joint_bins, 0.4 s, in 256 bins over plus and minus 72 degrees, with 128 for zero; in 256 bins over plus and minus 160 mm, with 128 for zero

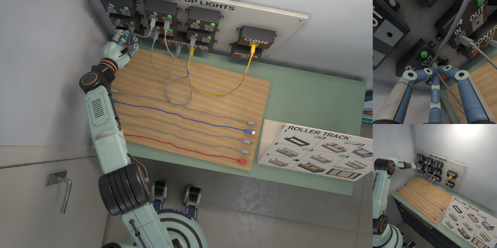R joints -32 37 80 86 -39 91, 698 274 1081, 88 -15 -44, -47 -29 -83, 5, tips 0 -5 145, 10 9 147, -11 9 147. Torso joints 270. Base. Camera 347 27 2015, 8 -1 -100, 17 -98 2

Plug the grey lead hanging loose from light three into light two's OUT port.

127 125 134 125 127 132 0 128 128 128 128 128 128 128 128 128 128 128 128 128
